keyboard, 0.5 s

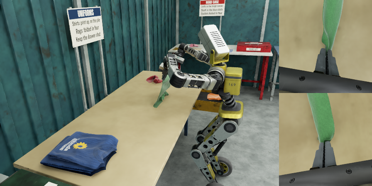R 266 554 1911, -47 87 -17, -85 -38 37, 2. L 161 554 1667, -19 87 46, 85 38 -37, 2. Base. Camera 1620, -2 37 93, 100 5 0

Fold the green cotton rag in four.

R> d33 f30 s14 k3 l7 x1 L> d32 f30 s14 k3 l7 x1
